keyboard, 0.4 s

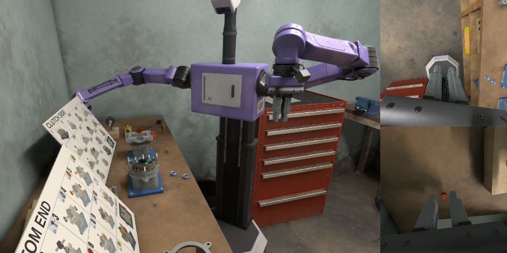R -588 488 1245, 0 100 0, 97 0 25, 25. L 262 216 666, 0 100 0, -100 0 7, 13. Base. Camera 534, 0 34 94, 100 1 0

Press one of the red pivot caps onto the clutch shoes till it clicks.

R> a1 f29 w2
